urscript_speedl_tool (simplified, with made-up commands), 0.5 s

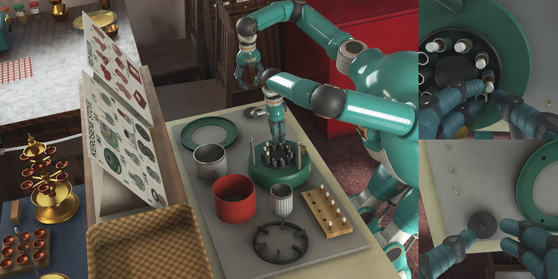R 43 1045 1730, -1 100 1, -98 0 -19, 25, tips 0 -22 146, 12 20 147, -12 20 147. L 113 1117 1476, 1 100 0, -22 0 98, 5, tips 0 12 145, 12 -12 147, -12 -9 145. Base. Camera 1245, -6 60 80, 99 11 0

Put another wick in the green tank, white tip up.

right: speedl(in_tool([0.000, 0.000, 0.000, 0.00, 0.00, 0.00]), a=5)
right: rq_move(204)
right: set_thumb([0.000, 0.000, 0.000])
right: set_index([0.000, 0.000, 0.000])
right: set_middle([0.000, 0.000, 0.000])
left: speedl(in_tool([-0.010, -0.066, -0.184, 0.00, 0.00, 0.05]), a=5)
left: rq_move(229)
left: set_thumb([0.000, 0.003, 0.001])
left: set_index([0.000, -0.003, 0.000])
left: set_middle([0.000, -0.007, 0.002])
set_base([0.000, 0.000, 0.000])
